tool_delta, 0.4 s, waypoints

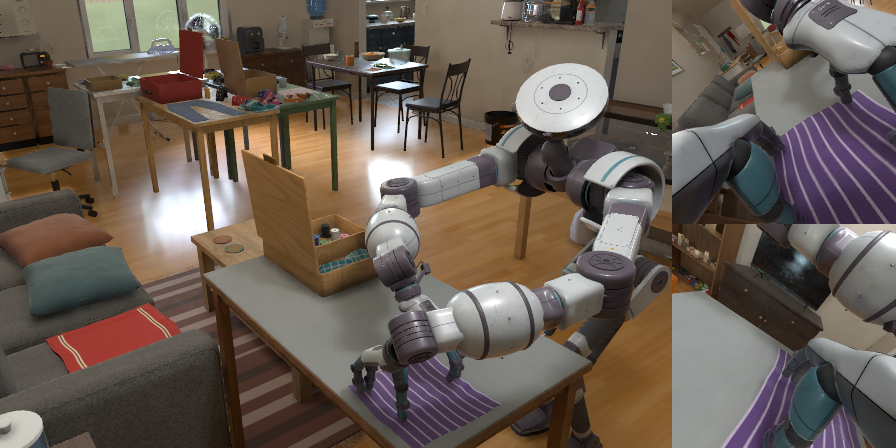R 219 877 1181, 5 100 -7, 58 -8 -81, 85, tips 22 5 153, 30 111 155, 6 111 154. L 82 884 1068, 1 100 -3, 58 -3 -81, 103, tips 21 3 154, 30 -120 155, 6 -121 154. Base. Camera 915, -1 40 92, 100 3 0

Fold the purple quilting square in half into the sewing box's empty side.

R504520502504500500491t500504500i500497500m500498500 L500509500500500500487t500495500i500507500m500508500 B500500500
